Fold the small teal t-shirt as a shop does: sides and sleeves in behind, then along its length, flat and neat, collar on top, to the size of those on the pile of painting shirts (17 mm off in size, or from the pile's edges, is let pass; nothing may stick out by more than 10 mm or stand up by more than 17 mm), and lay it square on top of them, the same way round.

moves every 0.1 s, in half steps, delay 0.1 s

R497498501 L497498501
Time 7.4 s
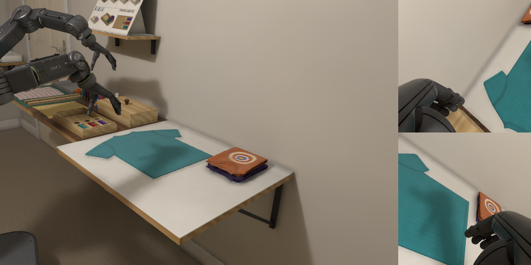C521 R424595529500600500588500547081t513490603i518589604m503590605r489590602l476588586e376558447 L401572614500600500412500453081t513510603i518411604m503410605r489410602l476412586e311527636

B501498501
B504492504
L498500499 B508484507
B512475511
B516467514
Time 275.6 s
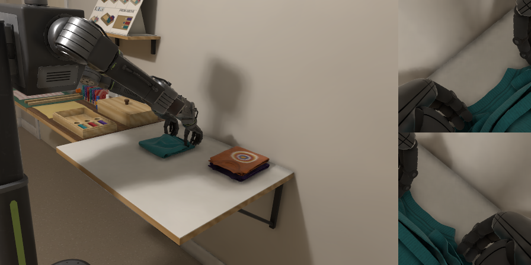C521 R501647596483598503561509579029t513518604i518560605m503560606r490560602l477562592e475571510 L479647618503598483424491436029t513482605i518440605m503440605r490440603l477438592e394572586

Rt500501500
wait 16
R502496501503500497500 L501496503503500497500
R506496507505500493500 L506496507507500494500
R512496513510500491500 L512494513510500491500
R517494517511500487500 L517494517513500488500
R518490520514500486500 L518490520514500486500
R521484519514500486500 L516484519514500486500m500501500
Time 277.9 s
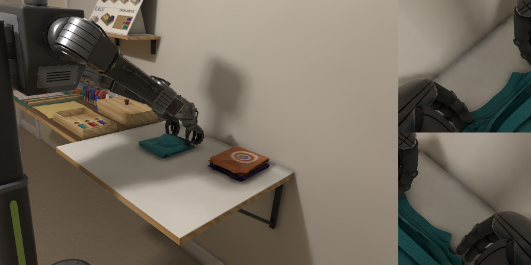C521 R503647598486599507561503579028t513519604i518560606m503560606r490560602l477562592e474571511 L481646620507599487424496435029t513481605i518440605m503440605r490440603l477438592e396571585

R516476515512500490500 L513474516513500488500
R512468509509500493500 L506468513
R507464503 L501464509
R503464497501500496500e525488484 L496464505
R500464487497498497500 L487464500501502503500
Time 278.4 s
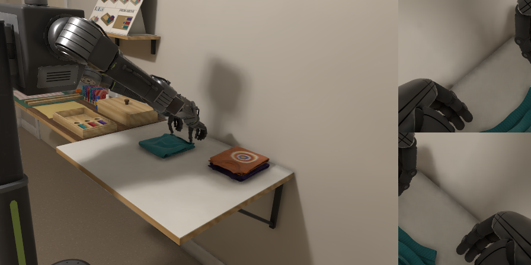C521 R507643601493599514561494579028t513519604i518560606m503560606r490560602l477562592e475571511 L484642624513599494424506436028t513481605i518440605m503441605r490440603l477438592e396571586

R496462482493494495500 L481464495504506506500e465492536
R493458474489492494500 L471460493505508510500
R489454466488488493500 L463456490506510513500
R487448461488486493500 L456450488506512513500
R485444456485484494500 L452446486507514515500
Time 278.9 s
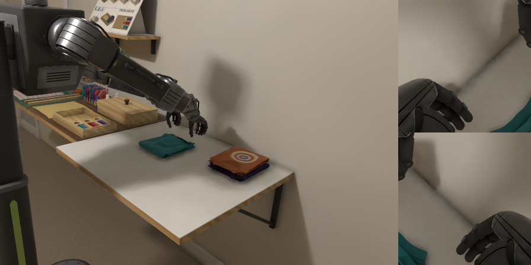C521 R507635598496600509558495581028t513519604i518560606m503560606r490560602l477562592e482568505 L480635624509600496422505438028t513481605i518440605m503441605r490440603l477438592e388569593

R483444449485484494500 L447444482505516515500
R478446445485484494500 L442444478505518515500
R476448440488482498500 L437448474502518511500
R472450438490482498500 L434450471500518511500
R469454435491482501500e535472442 L433454468499518508500
